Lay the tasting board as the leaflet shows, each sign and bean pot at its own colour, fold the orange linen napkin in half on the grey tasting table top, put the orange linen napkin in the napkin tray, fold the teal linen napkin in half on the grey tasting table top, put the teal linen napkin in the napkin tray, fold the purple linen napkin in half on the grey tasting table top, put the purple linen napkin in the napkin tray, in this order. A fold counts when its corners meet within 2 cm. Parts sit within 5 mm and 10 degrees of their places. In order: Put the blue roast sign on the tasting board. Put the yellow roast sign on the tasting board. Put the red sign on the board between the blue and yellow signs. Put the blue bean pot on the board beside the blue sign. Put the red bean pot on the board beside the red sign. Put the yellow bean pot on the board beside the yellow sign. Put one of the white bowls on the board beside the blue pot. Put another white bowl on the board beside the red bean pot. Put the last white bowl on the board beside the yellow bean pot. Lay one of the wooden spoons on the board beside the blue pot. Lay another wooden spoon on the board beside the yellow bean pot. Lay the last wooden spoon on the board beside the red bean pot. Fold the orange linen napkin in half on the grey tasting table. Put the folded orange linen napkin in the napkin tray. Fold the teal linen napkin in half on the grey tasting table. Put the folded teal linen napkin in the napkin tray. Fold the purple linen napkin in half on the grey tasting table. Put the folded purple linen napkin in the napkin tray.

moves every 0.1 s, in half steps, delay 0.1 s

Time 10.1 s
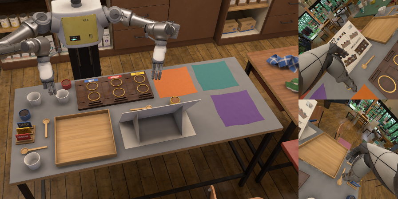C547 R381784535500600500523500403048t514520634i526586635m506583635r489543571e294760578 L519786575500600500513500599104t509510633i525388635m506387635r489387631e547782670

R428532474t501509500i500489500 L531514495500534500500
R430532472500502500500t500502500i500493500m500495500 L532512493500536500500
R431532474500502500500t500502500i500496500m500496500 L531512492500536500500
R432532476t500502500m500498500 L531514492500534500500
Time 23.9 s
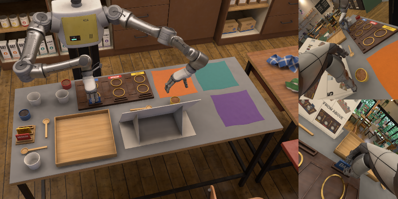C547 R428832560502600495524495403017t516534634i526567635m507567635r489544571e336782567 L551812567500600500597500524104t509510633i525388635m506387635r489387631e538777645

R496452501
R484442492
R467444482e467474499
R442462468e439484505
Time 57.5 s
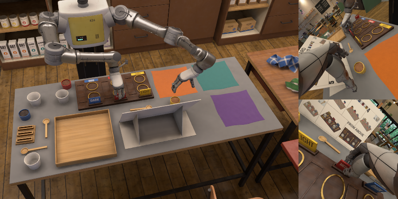C547 R467833569501600495526495404017t516534635i526567636m507567636r489543571e380755571 L561812567500600500597500524104t509510633i525388635m506387635r489387631e548777645

R498462501t499492499i500508500m500508499
R496450501t498490500i500510500m500510500
R487440500500502500500t498489500i500511500m500511500
R474438495500506500500t498489500i500511500m500511500
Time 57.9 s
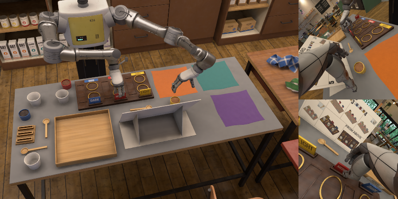C547 R467826569501600495526495404034t514526634i526576636m507576635r489543571e379751572 L561812567500600500597500524104t509510633i525388635m506387635r489387631e548777645

R444456489500514500500t498490500i500511500m500510500
R415478483502522499500t498490500i500510500m500510500
R399494481503526500500t498490499i500510500m500510500
R395498479501528502500t498489499i500510500m500511500
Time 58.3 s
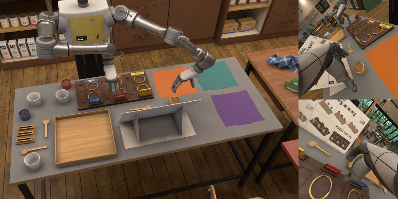C547 R456817567502600495517495402062t512512635i526590636m507590635r489543571e370744570 L561812567500600500597500524104t509510633i525388635m506387635r489387631e548777645

R395498479501530502500
R395500479501530502500
R395500479501528502500
R395500479501528502500
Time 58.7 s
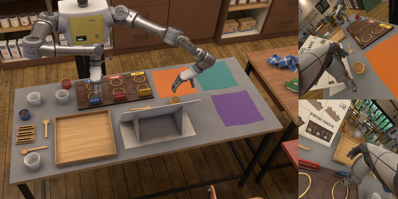C547 R437816563501600495499495400082t511502634i526600636m507600635r489543571e354742569 L561812567500600500597500524104t509510633i525388635m506387635r489387631e548777645

R395500479502528503500
R396500477501528502500
R396500477501530502500
R395500479503530500500
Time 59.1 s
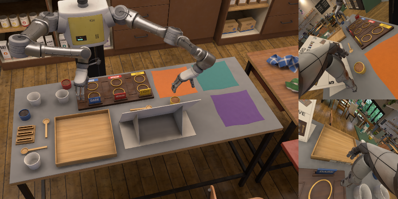C547 R415817557500600496479496402083t511501634i526600636m507601635r489543571e337742570 L561812567500600500597500524104t509510633i525388635m506387635r489387631e548777645

R395500479503528500500
R395500479501528502500
R396500480501528502500
R396498480501528502500
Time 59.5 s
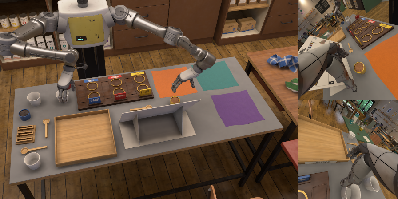C547 R391817552500600498457498410083t511501634i526600636m507601635r489543571e319742575 L561811567500600500597500524104t509510633i525388635m506387635r489387631e548777645

R396498477500528500500
R396498477500528500500
R396500480500528500500
R396500480500528500500
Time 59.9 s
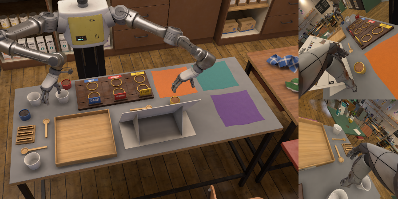C547 R372817547500600498441498419083t511501634i526600636m507601635r489543571e303742582 L561812567500600500597500524104t509510633i525388635m506387635r489387631e548777645

R397498479500528500500
R397498479501528502500
R397500479501528502500
R400504479500528500500
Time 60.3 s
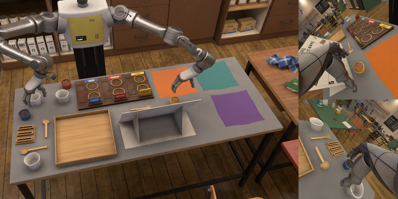C547 R350817542500600499426499433083t511501634i526600636m507601635r489543571e290742591 L561811567500600500597500524104t509510633i525388635m506387635r489387631e548777645

R412514483500524500500
R428526486500518500500
R454538492500512500500e492512503
R478544497e504512492
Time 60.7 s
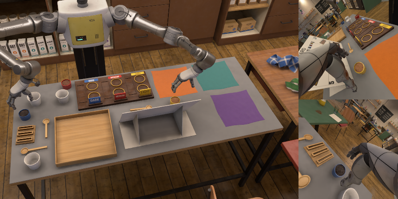C547 R329820537500600500414500449083t511501634i526600636m507601635r489543571e283744598 L561811567500600500597500524104t509510633i525388635m506387635r489387631e548777645

R493546500498502501500
R498544501
R501532502
R500522503
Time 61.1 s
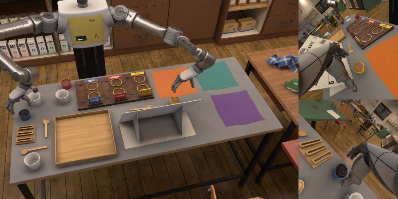C547 R326829536500600500413500451083t511501634i526600636m507601635r489543571e283747596 L561812567500600500597500524104t509510633i525388635m506387635r489387631e548777645

R498510504
hold
hold
hold
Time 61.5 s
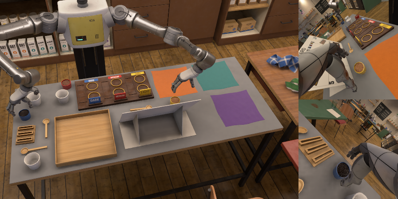C547 R326833537500600500413500451083t511501634i526600636m507601635r489543571e283748596 L561811567500600500597500524104t509510633i525388635m506387635r489387631e548777645

hold
hold
R501500502
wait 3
R500504503
R500512503
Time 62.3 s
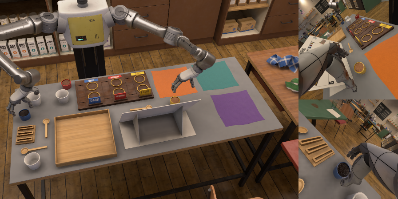C547 R326833537500600500413500451083t511501634i526600636m507601635r489543571e284749595 L561811567500600500597500524104t509510633i525388635m506387635r489387631e548777645

R498520501
R500524500500502500500
R500526500
R500526503
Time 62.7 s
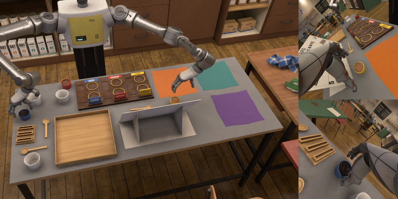C547 R327837536500600500412500452083t511501634i526600636m507601635r489543571e284750594 L561811567500600500597500524104t509510633i525388635m506387635r489387631e548777645

R498520504
R500514503
hold
R498502501
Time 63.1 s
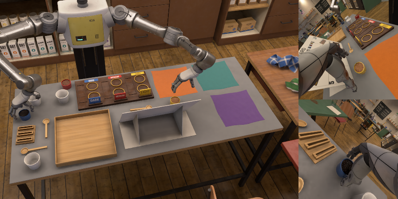C547 R327842537500600500412500452083t511501634i526600636m507601635r489543571e285753593 L561811567500600500597500524104t509510633i525388635m506387635r489387631e548777645

R498500501
hold
Rt500503500i499499500m500498500
Rt501506500i499496500m500495500
Rt501506500i500496500m500495500
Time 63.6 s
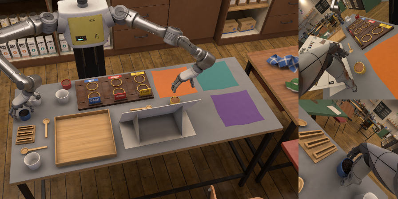C547 R326842536500600500412500452080t511503634i526599636m507600635r489543571e285753593 L561811567500600500597500524104t509510633i525388635m506387635r489387631e548777645

Rt501506500i500496500m500495500
Rt501506500i500496500m500495500
Rt501505500i500496500m500495500
Rt501505500i500496500m500495500
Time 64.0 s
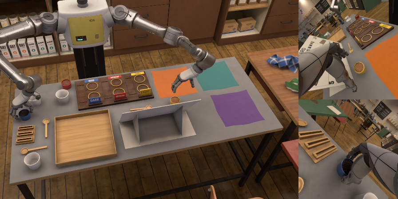C547 R326842536500600500412500452066t512510634i525594636m507593635r489543571e285753593 L561811567500600500597500524104t509510633i525388635m506387635r489387631e548777645

Rt500500501i500496500m500495500
Rt500499500i500496500m500495500
Ri500496500m500495500
Ri500495500m500501500
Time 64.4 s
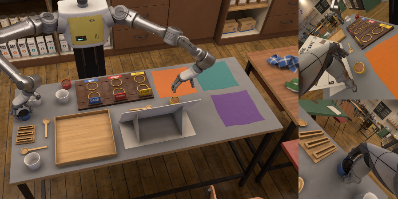C547 R326842536500600500412500452060t512511634i525588636m507587635r489543571e285753593 L561811567500600500597500524104t509510633i525388635m506387635r489387631e548777645

Ri500495500m500501500
Ri500495500
Rt500503501i500499500m500499500
Rt501509500i500497499m500496499r500500499
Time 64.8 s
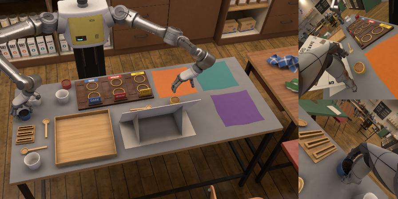C547 R326842536500600500412500452059t512510634i526584636m507587635r489543571e285753593 L561811567500600500597500524104t509510633i525388635m506387635r489387631e548777645

Rt501515499i499494499m500493499r500500497
Rt501516499i499493499m500493499
Rt501515499i499491499m500492499r500500497
Rt501515499r500500497
Rt501515498r500500497
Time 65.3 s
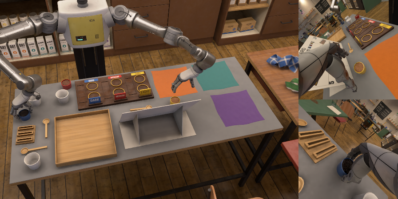C547 R327842536500600500412500452055t512513634i525584635m507585635r489543568e285753593 L561811567500600500597500524104t509510633i525388635m506387635r489387631e548777645

Rt501516498r500500497
R500496503t501516498r500501497
R500490503t501516498r500501497
R500480503t500516498
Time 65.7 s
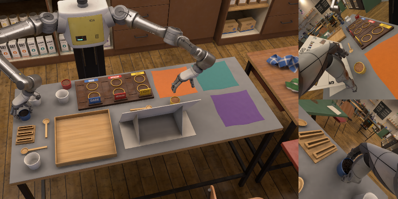C547 R326842536500600500412500452055t512513634i526584635m507585635r489543564e285753593 L561811567500600500597500524104t509510633i525388635m506387635r489387631e548777645

R498464501t500515498r500501498
R500452500t500515498
R501444502t500516498r500502499
R505440504t500515498
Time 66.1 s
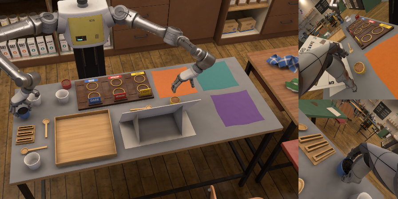C547 R327836536500600500412500452055t512513634i526583635m507585635r489545561e284750595 L561811567500600500597500524104t509510633i525388635m506387635r489387631e548777645

R524442509t500515498
R548450514t500515498i500494499
R574468522t500515499
R591486525t500515499m500491498e557494450
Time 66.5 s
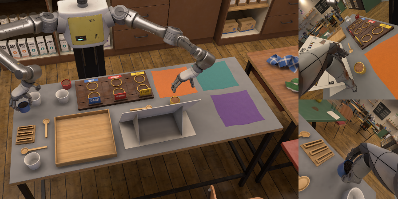C547 R332824538500600500412500452053t513514634i526581635m507586636r489547560e285746595 L561811567500600500597500524104t509510633i525388635m506387635r489387631e548777645

R599498529t500515499
R600498528t500515499
R599498529t500515498
R599498529t500515498e582498449
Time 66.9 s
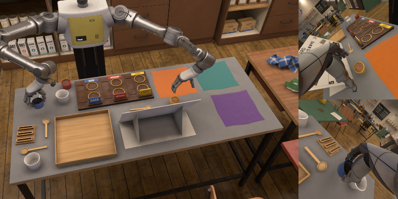C547 R352823544500600500412499452053t513514634i526581635m507586636r489547560e298746584 L561812567500600500597500524104t509510633i525388635m506387635r489387631e548777645

R597500530t500515498e593484454
R597498530t500515498e600472461
R595498531t500515498e603468468
R592498534t500515498e603476474
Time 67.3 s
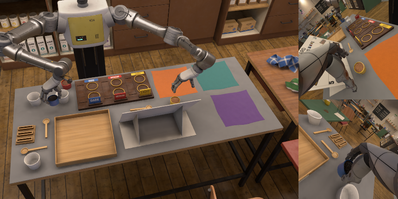C547 R373823550499600500412499452053t513514634i526581635m507586636r489547560e317743575 L561812567500600500597500524104t509510633i525388635m506387635r489387631e548777645

R589498536t500515498e596486479
R587498537t500515499e599480486
R584500540t500515499e597488490
R584500542t500515498e588500492
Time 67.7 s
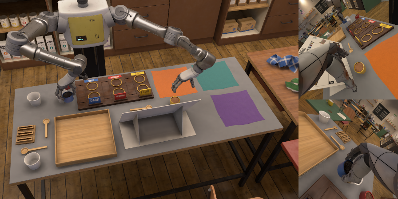C547 R390823556499600500412499452053t513514634i526581635m507586636r489547560e339738571 L561812567500600500597500524104t509510633i525388635m506387635r489387631e548777645

R581500545t500515498e592494499
R578500544t500515498e595486507
R575500544t500515498e586494508
R573504541t500515498e578508507
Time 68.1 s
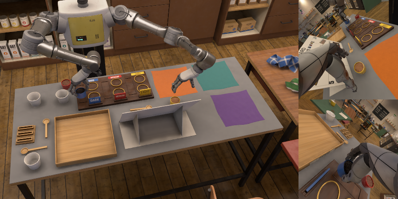C547 R408824565499600500412499452053t513514634i526581635m507586636r489547560e359735571 L561812567500600500597500524104t509510633i525388635m506387635r489387631e548777645

R557516533t500515498
R542526523t500515498
R524530512t500515498
R510530507t500515498
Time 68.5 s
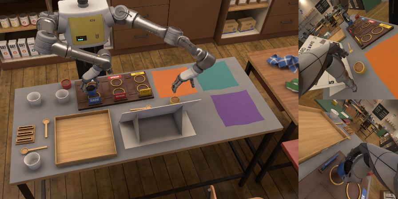C547 R423827574499600500412499452053t513514634i526581635m507586636r489547560e373738573 L561812567500600500597500524104t509510633i525388635m506387635r489387631e548777645

R502526503t499515498
R502520503t499515498
Rt499515498
Rt499515498
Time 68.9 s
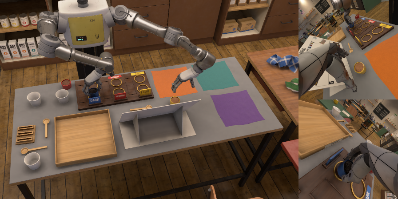C547 R425833574499600500412499452053t513514634i526581635m507586636r489547560e376743572 L561812567500600500597500524104t509510633i525388635m506387635r489387631e548777645

Rt499515498
R497498502t499515498
Rt499515498
Rt499515498
